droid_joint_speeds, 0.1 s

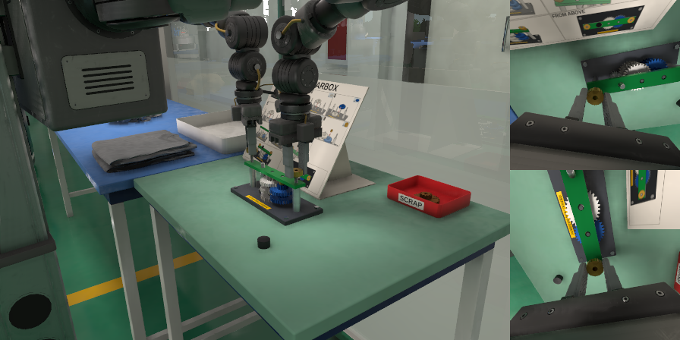R joints 95 18 -116 114 -66 -5 -81, 439 -138 910, 0 0 -100, 100 -9 0, 28. L joints 93 6 -110 102 -70 -2 157, 456 51 919, 0 0 -100, -49 -87 0, 28. Torso joints 792. Base. Camera -143 -775 1220, 56 76 -33, 80 -60 -5

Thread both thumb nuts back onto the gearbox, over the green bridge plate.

[-0.01, 0.00, 0.00, -0.02, 0.00, 0.01, -0.02, 1.00, -0.01, 0.00, 0.00, -0.02, 0.00, 0.01, -0.02, 1.00, 0.001, 0.000, 0.000, 0.00]
